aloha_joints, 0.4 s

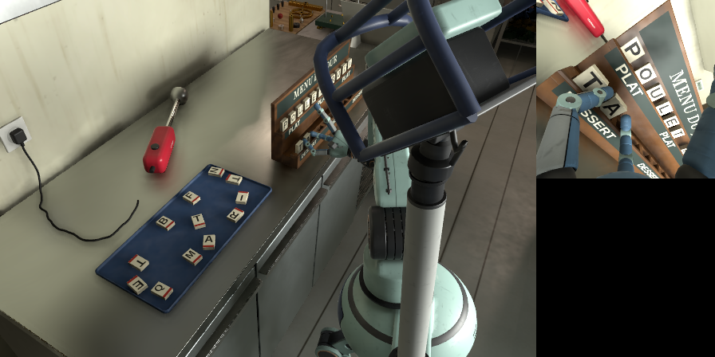R joints 80 53 113 115 92 -103, 274 -495 93, 97 -24 0, -21 -86 47, 102, tips 0 -28 147, 98 57 127, -31 19 146. Torso joints 268. Base. Camera 42 705 971, 23 -71 -66, -96 -29 -1
[1.394, 0.919, 1.977, 2.010, 1.608, -1.800, 0.72, 0.000, -0.028, 0.147, 0.098, 0.057, 0.127, -0.031, 0.019, 0.146, 0.268, 0.000, 0.000, 0.000]

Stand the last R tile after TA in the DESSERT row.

[1.398, 0.914, 1.986, 2.006, 1.608, -1.801, 0.70, 0.000, -0.027, 0.147, 0.097, 0.056, 0.126, -0.029, 0.017, 0.147, 0.268, 0.000, 0.000, 0.000]
